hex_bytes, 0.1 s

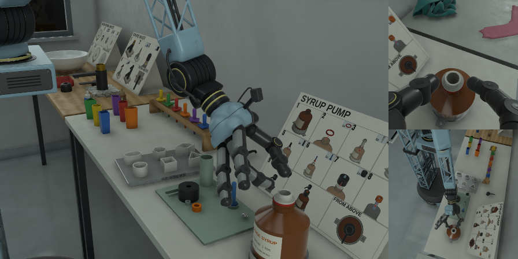R 162 374 735, 60 61 -51, -64 0 -76, 40, tips 0 -33 176, 30 125 157, 0 30 178, -30 124 157. Camera 576, 0 36 93, 100 0 0

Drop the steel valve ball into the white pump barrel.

80E8037CF800800800BCF800800800800800800800800800800800800
